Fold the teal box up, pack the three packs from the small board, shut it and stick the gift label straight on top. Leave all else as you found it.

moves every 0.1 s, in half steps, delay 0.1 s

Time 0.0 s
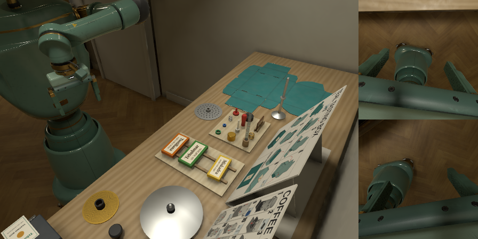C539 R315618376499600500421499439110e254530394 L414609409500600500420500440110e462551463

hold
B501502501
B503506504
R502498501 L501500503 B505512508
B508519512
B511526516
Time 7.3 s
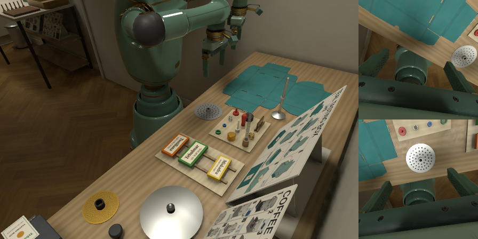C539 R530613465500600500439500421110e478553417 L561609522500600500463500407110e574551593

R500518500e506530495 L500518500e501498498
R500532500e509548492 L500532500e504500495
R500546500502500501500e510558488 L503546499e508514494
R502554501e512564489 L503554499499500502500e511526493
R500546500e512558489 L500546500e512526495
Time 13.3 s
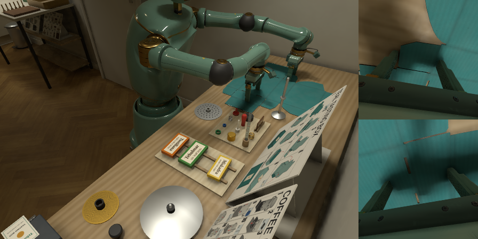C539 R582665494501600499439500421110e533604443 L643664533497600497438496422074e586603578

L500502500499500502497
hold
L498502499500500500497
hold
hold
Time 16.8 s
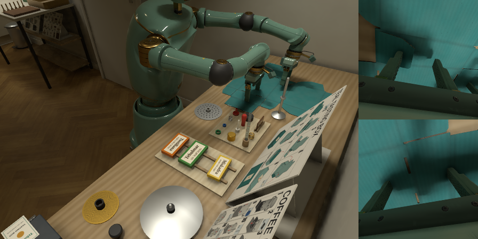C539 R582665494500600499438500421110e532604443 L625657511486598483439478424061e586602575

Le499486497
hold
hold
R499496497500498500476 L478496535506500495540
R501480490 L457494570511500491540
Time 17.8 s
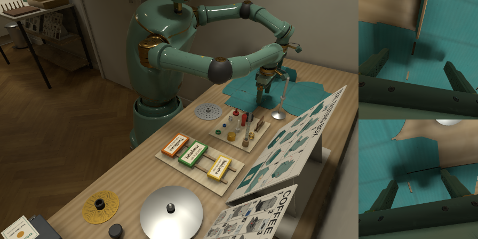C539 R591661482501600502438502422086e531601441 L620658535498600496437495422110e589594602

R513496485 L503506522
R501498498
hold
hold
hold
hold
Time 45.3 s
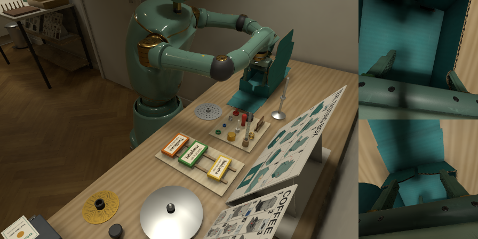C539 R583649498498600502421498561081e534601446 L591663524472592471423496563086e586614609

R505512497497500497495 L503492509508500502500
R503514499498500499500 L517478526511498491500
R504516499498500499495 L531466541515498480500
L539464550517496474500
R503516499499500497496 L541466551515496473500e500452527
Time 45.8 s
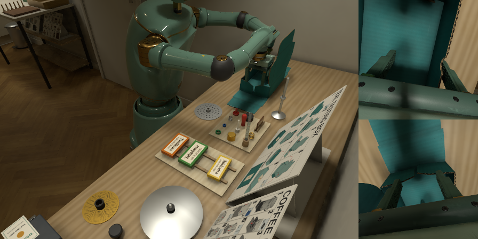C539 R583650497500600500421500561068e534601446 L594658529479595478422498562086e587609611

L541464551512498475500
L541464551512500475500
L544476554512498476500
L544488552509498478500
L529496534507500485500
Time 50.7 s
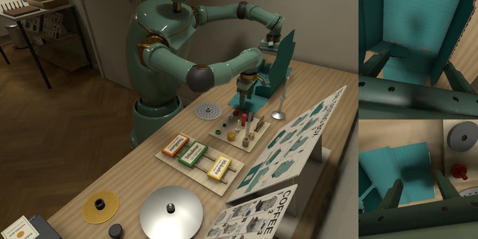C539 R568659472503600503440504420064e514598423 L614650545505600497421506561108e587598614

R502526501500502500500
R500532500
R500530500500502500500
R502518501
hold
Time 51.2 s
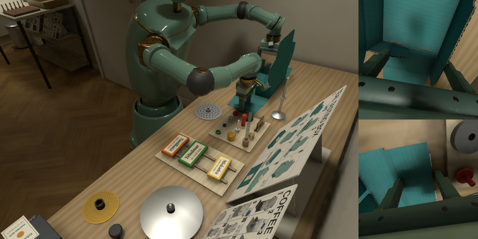C539 R568665472504600503439504421064e514601423 L614650545505600497421506561108e587598614

R500508500502500501500
hold
R500508500502500501497
R502506501502500501496
R502504501
R502504501500502500497
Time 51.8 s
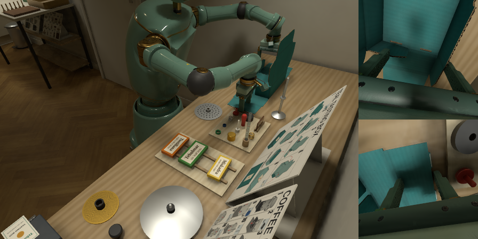C539 R568665472503600503438504421060e514601423 L614650545505600497421506561108e587598614

hold
R502502501500500500497
hold
R502504501500500500497
hold
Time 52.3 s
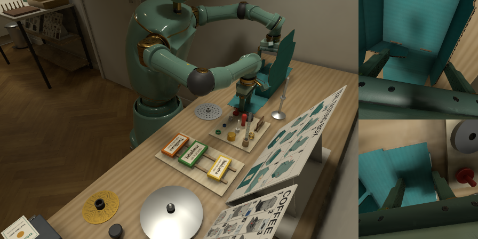C539 R568665472503600503438504422054e514601423 L614650545505600497421506561108e587598614

hold
R502504501502500501497
hold
R503498503
R505488504500498500497
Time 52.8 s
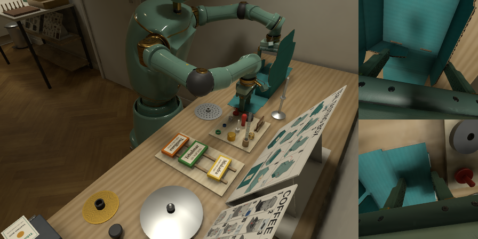C539 R568665472503600503438504422050e514601423 L614650545505600497421506561108e587598614

R507478504
R508474507501500498497e503494503
R510472509
R513472512501500498497
R515474517
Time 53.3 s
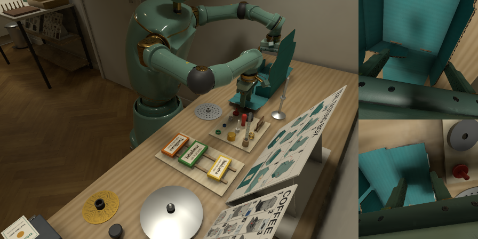C539 R568660472503600503438504422047e514599423 L615650545505600497421506561108e587598614

R519474521
R521478521
R521484521
R504492501508498494500
R479500468514498490500
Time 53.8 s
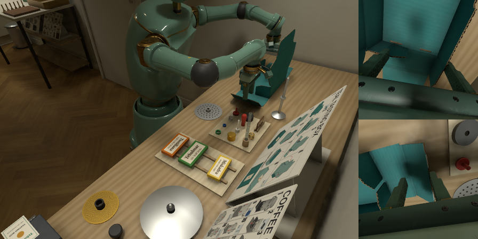C539 R571652476502600502438503422045e518594427 L615650545505600497421506561109e587598614

R470508457517500486497
R478516470519500485500
R490518486514500490500
R497510495
hold
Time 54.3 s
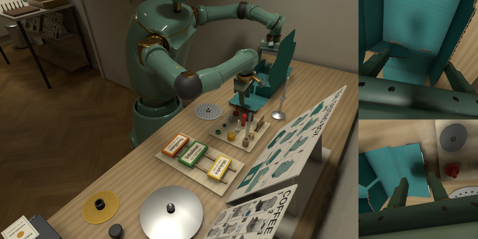C539 R566655469512598515440519423041e503600416 L615650545505600497421506561109e587598614

hold
hold
hold
R505532504503500499500
R509560511505502497500
R512544514
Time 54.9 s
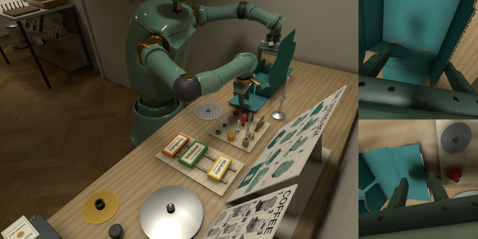C539 R566658469514598516440521423041e503602416 L615650545505600497421506561109e587598614

R514514515
R509500511
R506494506
R508474509
R511452512
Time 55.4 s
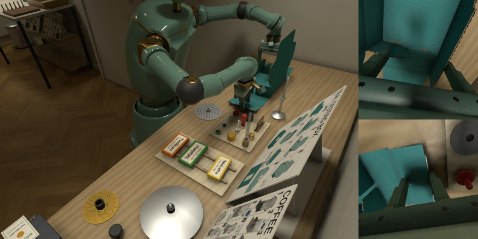C539 R568663472514598517439522424042e505605418 L615650545505600497421506561108e587598614

R514446517
R517448520
R523446528
R529442534
R535444543
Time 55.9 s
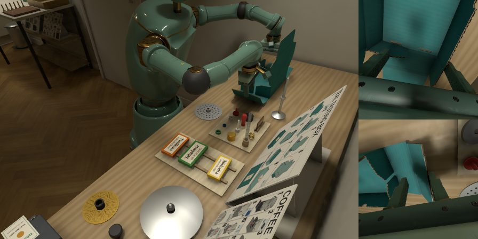C539 R573647478514597517439523424041e510598420 L615650545505600497421506561108e587598614

R542448551
R545456556
R545468556
R547480557
R546490559
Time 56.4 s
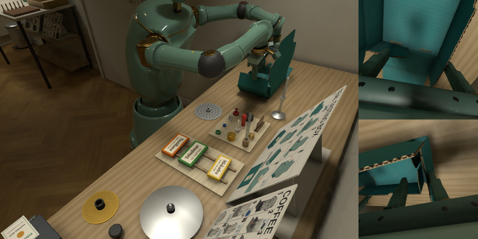C539 R584635492514597517439522424041e523590432 L615650545505600497421506561109e587598614

R545500556
R540508546498500499500
R514502496494500498500
R484492445490502497500
R457490417489502496500
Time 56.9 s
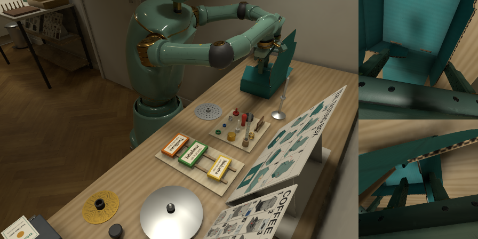C539 R592634501514598515439520423041e532588444 L615650545505600496421506561109e587598614

R441492414488502498500e443492429
R435498412487502500500
R434506412487502500500
R433514414487502500500
R437520419487500500500
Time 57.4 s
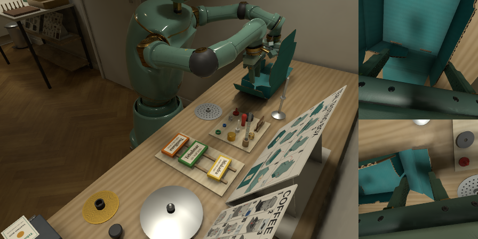C539 R575634476517599502438512423041e516585427 L615650545505600497421506561109e587598614

R463514451
R488506484
hold
R500502500
R499504497500500500493
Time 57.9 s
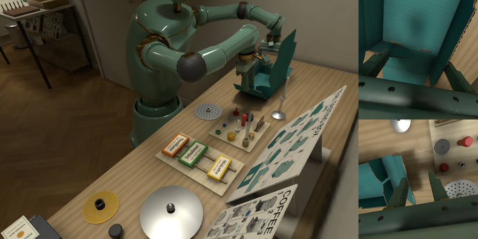C539 R568636467517599498438509422041e507585419 L615650545505600497421506561109e587598614

R493522489
R490542486500502500500
R494560492
R505564506
R516532522
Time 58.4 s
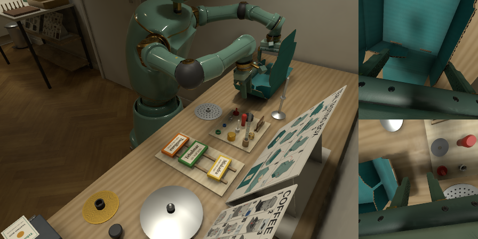C539 R566646465517599498437509422034e505590418 L615650545505600497421506561109e587598614

R529492534503500499500
R535472541503500497500
R536470545506500495500
R545474556508500494500
R553480565509500492500
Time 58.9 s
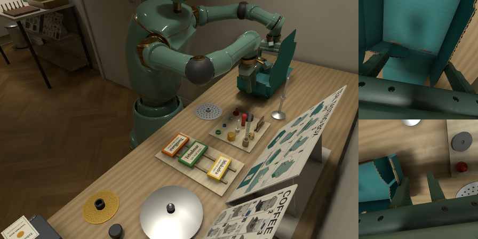C539 R575643476520598501438513423034e513590423 L615650545505600497421506561109e587598614

R548504561509500490500
R541530551510500488500
R530534537509500484500
R524534529507502483500
R521530526503502484500
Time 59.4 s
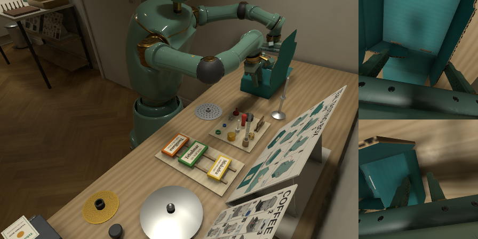C539 R586645489531595509440526425034e522595430 L615650545505600497421506561109e587598614

R519530525498502487500
R521528526485504493500
R519530525475504498500
R514530517468504500500
R506528506468504502500
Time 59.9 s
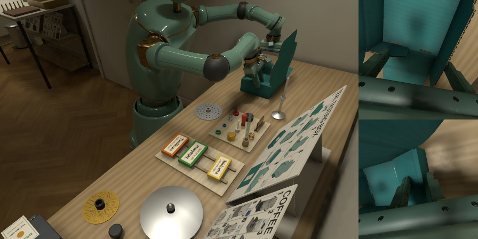C539 R590651495539592496439522424034e528596437 L614650544505600496421506561109e587598614

R504518501479502502500
hold
hold
R501508498500500500497
R501506498500500500496
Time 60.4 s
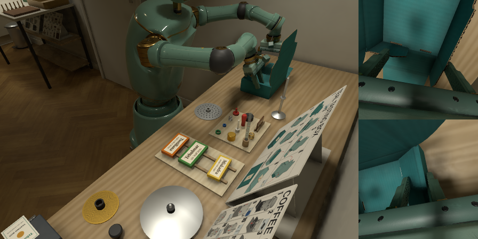C539 R591653496538591484438512423034e533592444 L615650544505600496421506561109e587598614

hold
R502508501497500501500
R502524501486500498500
R502542501474502496500
R502546501474500496500
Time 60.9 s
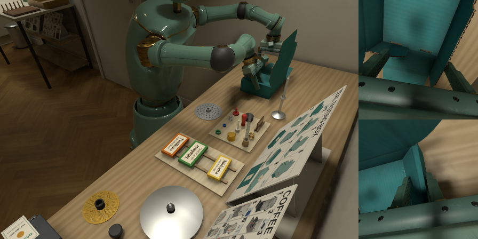C539 R590656496539589477438507422032e534592446 L615650544505600496421506561109e587598614

R503540499480500498503e517496539
R501532496488500498500
R501522498
R499516497
R499516497
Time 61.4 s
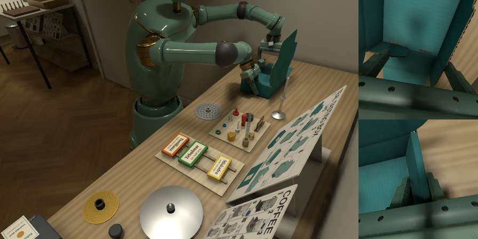C539 R591663496541584465438498422034e538592455 L615650544505600496421506561109e587598614

R501516498
hold
hold
R500504494498500499474
R498496493
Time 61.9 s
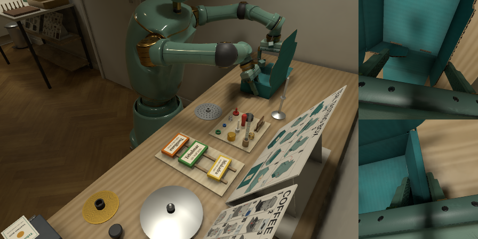C539 R590663496540585466438498422033e538592455 L615650544505600496421506561109e587598614

R500494494
R501498496495500496500
R500498494495500496497
R498500493
R498502493
R498506493
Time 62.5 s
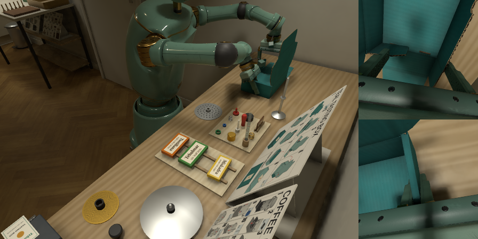C539 R590662495540585466438498422009e537591453 L615650544505600496421506561109e587598614

R498510493
R498514493
R498518493
hold
R498520493
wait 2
R499520496496500499504 L495518503506500508496
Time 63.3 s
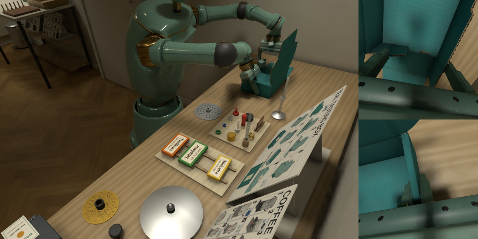C539 R590662494540585466438499422009e537591453 L615650544505600496421507561109e587598614

hold
R501520496
hold
R501516496
R501516496497500497497
hold
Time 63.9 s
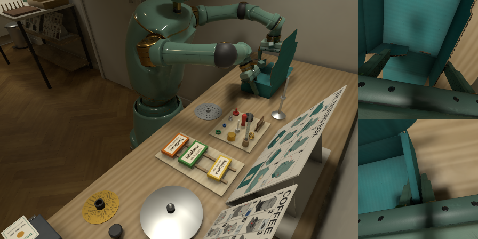C539 R589663495540585467437499422013e537592453 L615650544506600497421506561107e587598614

hold
R501516496494500498497
hold
R501516496494500498495
hold
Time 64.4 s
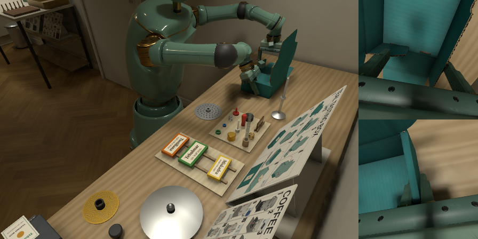C539 R590663495540586467438499422009e537592453 L615650544506600497421506561107e587598614

R501516496
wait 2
R500516494489500503510
R500516494484500505504
R500516494486502504500
R501518496
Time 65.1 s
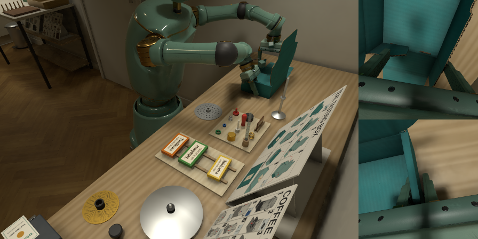C539 R589663494537585464438494422017e538591455 L615650544505600497421506561107e587598614

hold
R501520496
hold
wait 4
R503520499500502494494 L494514505
R504518499505502491500 L494508505
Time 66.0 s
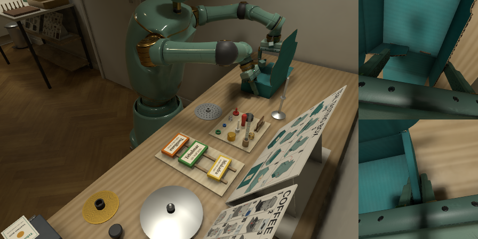C539 R589663494537585463438493422013e538591456 L615650544505600497421506561107e587598614

R503518499502502494500 L494494505
L496478505
R503516499 L506456506
R503514499497500497497 L514448509
L513468506
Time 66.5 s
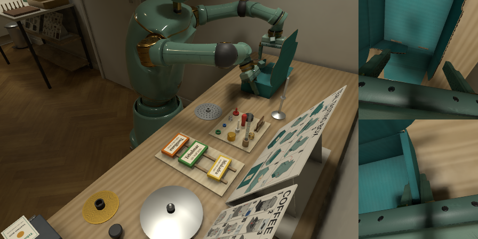C539 R590663495539586467437498422009e537592453 L615643546502600498421503561105e587595613

L506490502
hold
L500502500
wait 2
L502504501
hold
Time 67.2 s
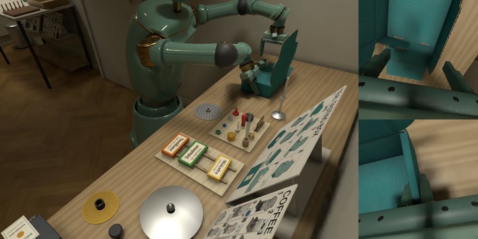C539 R590663495539586467437499422009e537592453 L616640546502600499421502561105e587592613

hold
hold
L499504508499476496460
L497504516497452489460
L496504518498444487460
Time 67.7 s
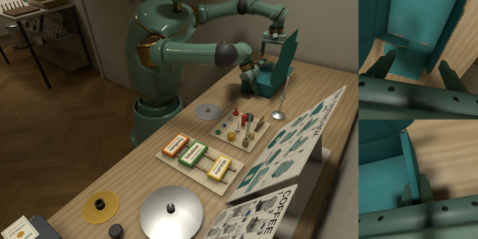C539 R590663495539586467437499422009e537592453 L616640548505600499414505551072e587592614

L496504518497444489460
L496506518497444489460
L494506519499446489475
L494504519499446489500
L496504520498444487500
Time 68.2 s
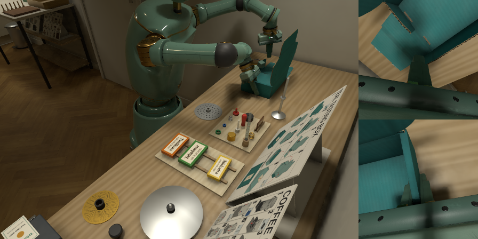C539 R590663495539586467437499422009e537592453 L614642553516599502401516499000e585588620

L496504520498444487500
L496504520497444489500
L494504519499444489500
L494504519499444489500
L494504519497446489500
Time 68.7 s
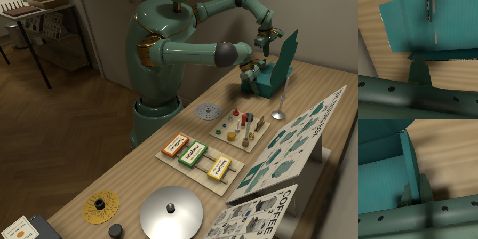C539 R590663495540586467437499422009e537592453 L612643558524596512419527449000e583583622

L494504519499448489500
L496504511500468494500
hold
hold
L502500501500500500500
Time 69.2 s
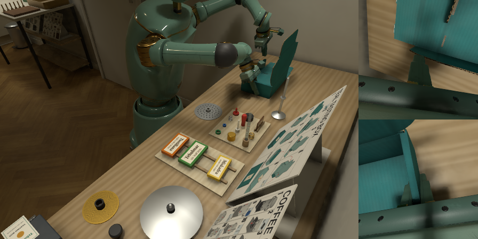C539 R590663495539586467437499422009e537592453 L611643561526595518439531427000e583580621

hold
L499504502
L490526518
L483552534500498500500
L491570529500496500500
L505574510499498502500
L533548481494498506500
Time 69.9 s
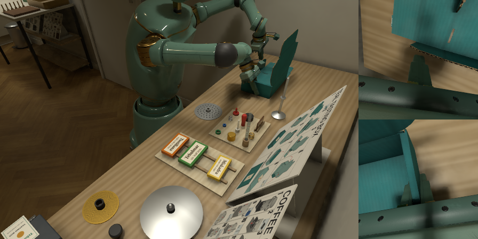C539 R590663495539586467437499422009e537592453 L609651566526595518440531426000e582585625

L554516454489500509500
L546502441486500510500
L526500439484500510500
L502500442484500510500
L486500445484500510500
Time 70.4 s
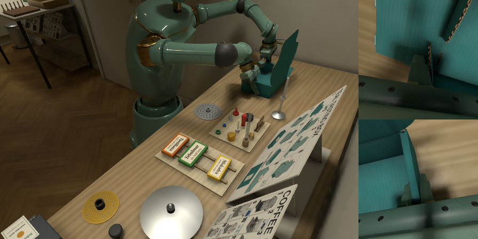C539 R590663495539586466437498422009e537592453 L618659555518598509439518423000e586591617

L473500452486500512500
L465502459486500512500
L457500470489500509500
L452500479492500506500
L468500488495500503500
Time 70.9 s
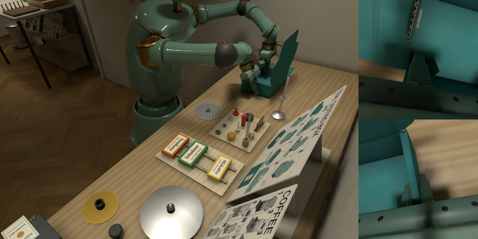C539 R590663495539586466437498422009e537592453 L610659543508600497438502422000e587593613

L492498493
L511482487
L521462479
L527438488
L530428499
